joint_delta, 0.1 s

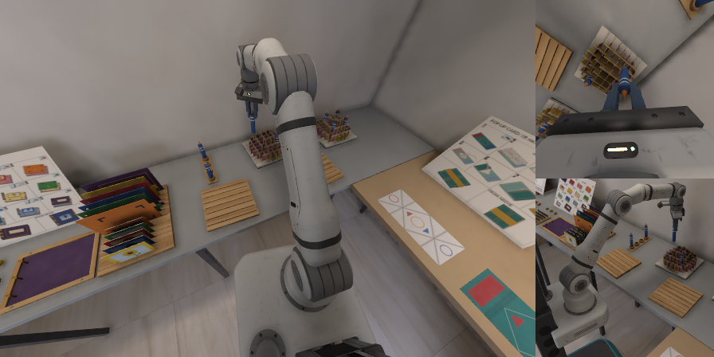R joints -6 39 67 0 73 35, 706 65 1021, 0 0 -100, 49 87 0, 19. Torso joints 458. Camera -3 136 1482, 60 -12 -79, -19 -98 0

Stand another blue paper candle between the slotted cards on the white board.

R545532428498539453481
